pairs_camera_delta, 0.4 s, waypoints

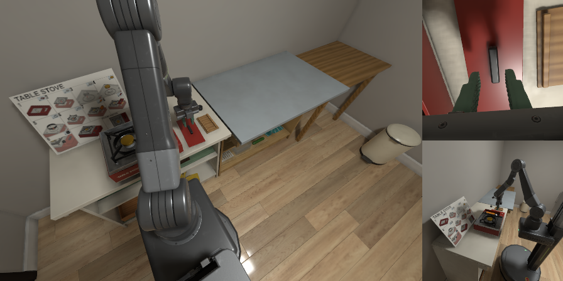R -119 -92 882, 0 59 81, 90 -36 26, 31. Base. Camera 732, 0 -59 -81

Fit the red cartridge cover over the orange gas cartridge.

position x=+3 y=+13 z=+19 rotation rx=+0.2 ry=+0.1 rz=-0.2 | base forward=+0 left=+0 turn_left=+0.0
